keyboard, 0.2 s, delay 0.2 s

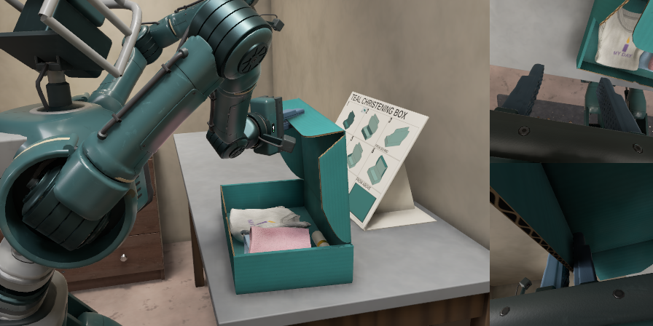R 104 204 999, 70 -3 71, 3 100 1, 7. L 6 152 1229, 1 100 1, 15 1 -99, 60. Base. Camera 497, -1 29 96, 100 4 0

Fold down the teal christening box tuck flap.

R> r2 w1 j1 z40
